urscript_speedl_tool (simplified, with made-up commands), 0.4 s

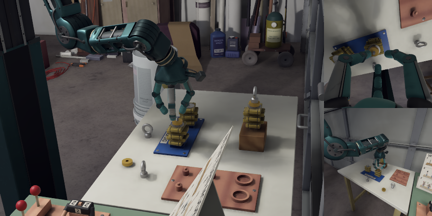R 4 527 1128, 0 100 0, -89 0 -45, 38, tips 0 -28 153, 24 14 153, -24 14 153. Base. Camera 647, -2 42 91, 100 5 0

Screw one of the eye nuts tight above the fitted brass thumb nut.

speedl(in_tool([0.017, 0.178, 0.056, -0.01, 0.00, -0.81]), a=5)
rq_move(189)
set_thumb([0.000, 0.000, 0.000])
set_index([0.000, 0.000, 0.000])
set_middle([0.000, 0.000, 0.000])
set_base([0.000, 0.000, 0.000])
